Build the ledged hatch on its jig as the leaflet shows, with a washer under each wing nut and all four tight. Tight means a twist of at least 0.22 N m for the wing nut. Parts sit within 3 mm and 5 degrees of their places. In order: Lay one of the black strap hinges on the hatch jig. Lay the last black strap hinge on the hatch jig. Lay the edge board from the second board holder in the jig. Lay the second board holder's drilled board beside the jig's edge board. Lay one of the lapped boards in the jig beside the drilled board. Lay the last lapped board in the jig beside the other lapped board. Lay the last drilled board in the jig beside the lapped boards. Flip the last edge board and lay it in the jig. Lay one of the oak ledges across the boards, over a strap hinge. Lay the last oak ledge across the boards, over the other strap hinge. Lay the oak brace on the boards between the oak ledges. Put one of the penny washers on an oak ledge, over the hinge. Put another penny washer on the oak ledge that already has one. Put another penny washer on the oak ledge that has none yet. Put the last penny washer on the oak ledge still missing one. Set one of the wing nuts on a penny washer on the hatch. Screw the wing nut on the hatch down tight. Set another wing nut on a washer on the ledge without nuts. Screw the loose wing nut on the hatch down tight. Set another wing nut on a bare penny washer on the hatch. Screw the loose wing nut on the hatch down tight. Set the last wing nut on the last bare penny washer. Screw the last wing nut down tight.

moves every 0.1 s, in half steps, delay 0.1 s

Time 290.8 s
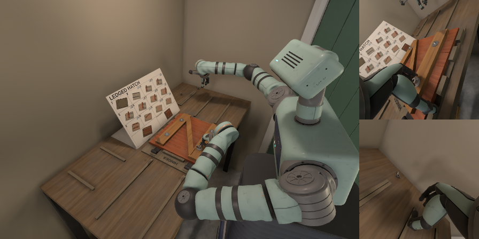C537 R547653546499600499554501584017t514518590i514560592m505537563e605604497 L537662404500600500553500415054t513505604i511413604m505464562e512636322

L487498458500504500500i502501500
L470498472500504500500i501501500
L459498488498504500500i499501499
L460498511498502500500i499500498
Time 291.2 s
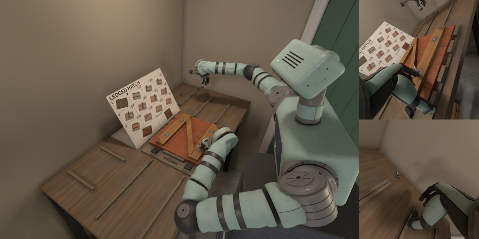C537 R547652546499600500554501584017t514518590i514560592m505537563e605604497 L534662397500600500550500413052t513505604i516418606m505464562e511638314

L472498529500502500500
L493498537500502500500i498495496
L513498536500502500500i498491497
L531498524502504500500i498490498
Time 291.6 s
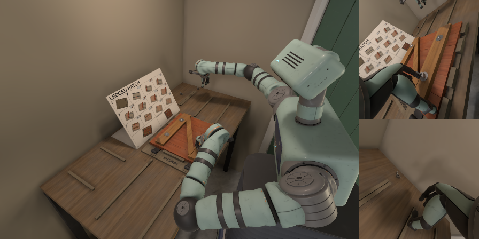C537 R547652545499600500553501584017t514518590i514560592m505537563e605604497 L529662402500600499548499413049t513505604i514423605m505464562e511637315

L541498508502504500500i500493499
L539498483500504500500
L529496466500504500500i501500501
L510496457500504500500i501503502
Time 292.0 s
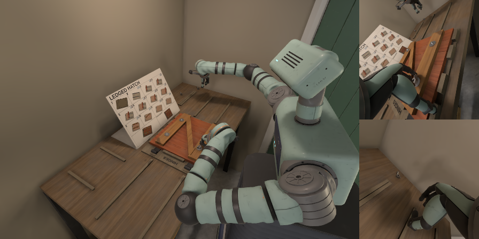C537 R547653546499600499554501584017t514518590i514560592m505537563e605604497 L536663404500600500546500411056t513505604i511410602m505464562e512637320

L489498458500504500500i501506503
L470498472500504500500i500508503
L457498488500504500500i499509503
L455500508i494509502
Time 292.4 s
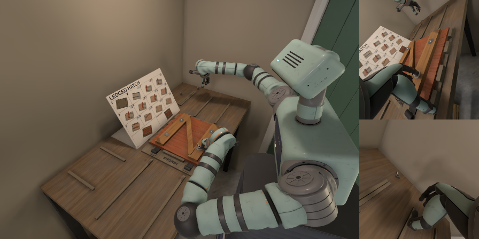C537 R547652546499600500554501584017t514518590i514560592m505537563e605604497 L534662397500600501542500409054t513505604i519413605m505464562e511638311

L460502525498500500500i492505500
L485502536498502500500i495498499
L509498540i497494499
L529498526500502502500i498491498e507510535
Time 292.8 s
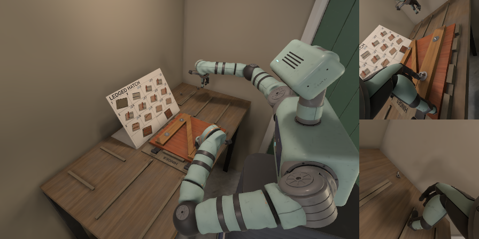C537 R546653545500600500553501585017t514518590i514560592m505537563e604605497 L528663402500600500540500408048t513505604i511425607m505464562e511637313

L543498510i500491498
L542496489502504500500i502494498
L534498470500506498500i503496499
L514500459498506500500
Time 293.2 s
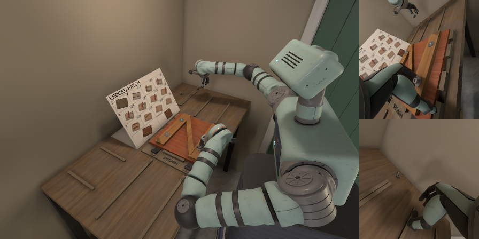C537 R547653546499600499554501584017t514518590i514560592m505537563e605604497 L535662403500600500538501408053t513505604i510415604m505464562e512638317

L492500457500504500500i503500500
L472498468500504500500
L459498486500504500500i501500499
L460498509498504500500i499500498
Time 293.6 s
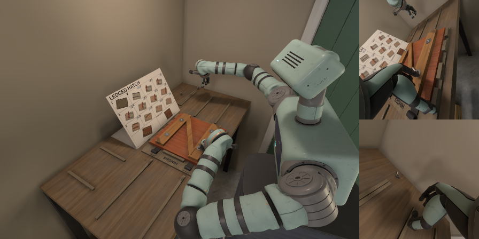C537 R547652546499600500554501584017t514518590i514560592m505537563e605604497 L533663396499600500535501406053t513505604i515416606m505464562e511638309

L468498526
L489498535500502500500i498496496
L509498536502502500500i498493497
L523498525502502500500i498491498
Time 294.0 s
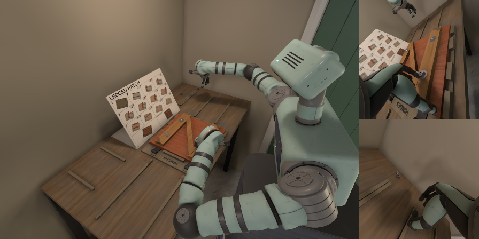C537 R547652545499600500553501584017t514518590i514560592m505537563e605605497 L527663400500600499533499405050t513505604i514422605m505464562e511637311

L529498510500504500500
L527496498i501495500
L519496492
L506496497i503500501
